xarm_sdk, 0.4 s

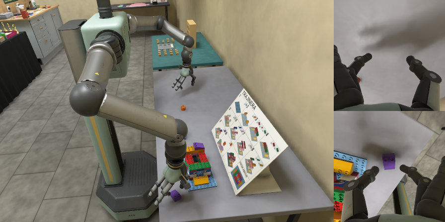R 301 -581 802, -4 -1 -100, -89 -46 4, 45, tips 0 -32 145, 23 102 129, 0 31 146, -23 102 129. L 475 259 820, 0 1 -100, 92 39 1, 76, tips 0 48 145, 23 -102 129, 0 -46 146, -23 -101 131. Base. Camera 273 -1119 1558, 3 82 -57, 100 -7 -6
right.set_servo_cartesian([301.2, -580.9, 801.9, 177.5, 0.6, -62.4])
right.set_gripper_position(305)
right.move_thumb(0.0, -32.3, 145.0)
right.move_index(23.0, 102.4, 129.2)
right.move_middle(0.0, 30.7, 146.4)
right.move_ring(-23.0, 102.3, 129.2)
left.set_servo_cartesian([475.2, 258.8, 820.1, 179.7, -0.5, 113.3])
left.set_gripper_position(514)
left.move_thumb(0.0, 47.6, 144.5)
left.move_index(23.0, -102.3, 129.2)
left.move_middle(0.0, -46.3, 146.2)
left.move_ring(-23.0, -100.5, 131.1)
base.move(0.0, 0.0, 0.0)

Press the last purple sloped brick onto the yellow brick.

right.set_servo_cartesian([298.8, -580.6, 773.4, 177.4, -0.1, -62.4])
right.set_gripper_position(229)
right.move_thumb(0.0, -25.2, 145.0)
right.move_index(23.0, 101.8, 129.8)
right.move_middle(0.0, 24.1, 146.4)
right.move_ring(-23.0, 101.8, 129.8)
left.set_servo_cartesian([475.3, 258.8, 820.0, 179.7, -0.4, 113.3])
left.move_thumb(0.0, 47.8, 144.5)
left.move_index(23.0, -101.8, 129.8)
left.move_middle(0.0, -46.7, 146.2)
left.move_ring(-23.0, -103.6, 128.0)
base.move(0.0, -0.2, 0.0)
